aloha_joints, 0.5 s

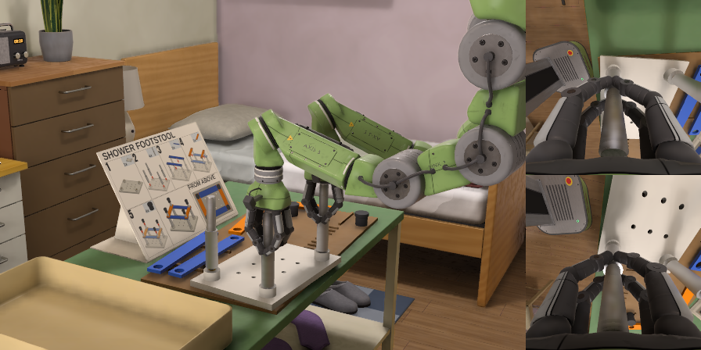R joints -2 -14 39 90 115 154 118, 439 -187 134, 0 1 -100, 100 -3 0, 0, tips 19 -8 145, 18 8 145, -18 7 146, -18 -4 146. L joints -19 0 52 53 49 -133 -128, 514 46 138, 0 0 -100, 96 -28 0, 0, tips 19 3 146, 18 -8 146, -18 -7 145, -18 8 145. Torso joints 823. Base. Camera 141 1481 741, 25 -93 -29, -96 -26 1
[-0.337, -0.002, 0.908, 0.930, 0.858, -2.326, -2.229, 0.00, 0.019, 0.003, 0.146, 0.018, -0.008, 0.146, -0.018, -0.007, 0.145, -0.018, 0.008, 0.145, -0.028, -0.236, 0.674, 1.576, 2.005, 2.692, 2.063, 0.00, 0.019, -0.008, 0.145, 0.018, 0.008, 0.145, -0.018, 0.007, 0.146, -0.018, -0.004, 0.146, 0.823, 0.000, 0.000, 0.000]

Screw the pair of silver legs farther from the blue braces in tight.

[-0.335, 0.030, 0.812, 1.021, 0.881, -2.358, -2.856, 0.00, 0.018, -0.004, 0.142, 0.018, 0.005, 0.140, -0.018, 0.002, 0.141, -0.018, -0.001, 0.141, -0.028, -0.166, 0.549, 1.653, 1.936, 2.768, 2.643, 0.00, 0.018, -0.002, 0.143, 0.018, -0.001, 0.141, -0.018, -0.005, 0.141, -0.018, 0.008, 0.141, 0.823, 0.000, 0.000, 0.000]
